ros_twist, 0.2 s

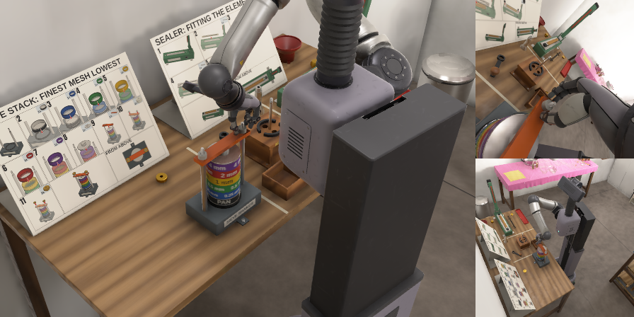R 301 7 223, 0 0 -100, 16 -99 0, 28, tips 12 19 105, 20 59 105, 5 60 105, -8 34 55. Base. Camera -546 670 1054, 60 -46 -65, -61 -80 1

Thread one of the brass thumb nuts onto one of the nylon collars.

twist: {linear: {x: 0.023, y: 0.021, z: 0.106}, angular: {x: 0.00, y: 0.00, z: 0.39}}
gripper: {position: 0.037}
thumb: {thumb_x: -0.001, thumb_y: -0.023, thumb_z: 0.000}
index: {index_x: 0.000, index_y: 0.027, index_z: 0.000}
middle: {middle_x: 0.000, middle_y: 0.025, middle_z: 0.000}
ring: {ring_x: 0.000, ring_y: 0.000, ring_z: 0.000}
cmd_vel: {linear: {x: 0.000, y: 0.000}, angular: {z: 0.00}}
